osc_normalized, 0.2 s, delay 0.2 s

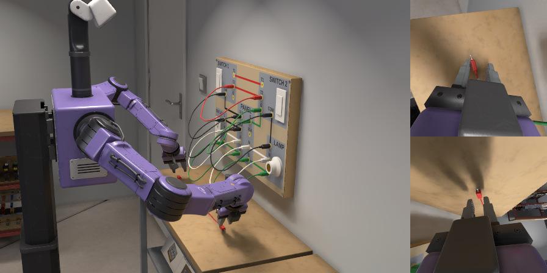R 482 -170 865, 6 62 -78, -100 -1 -8, 24. L 472 351 873, 37 46 -81, 89 -42 17, 39. Camera -63 -1507 1563, 32 91 -27, 94 -33 2

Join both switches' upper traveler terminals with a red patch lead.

[-0.002, 0.055, -0.063, 0.000, 0.000, 0.000, 0.49, -0.007, -0.003, -0.078, 0.000, 0.000, 0.000, 0.17]
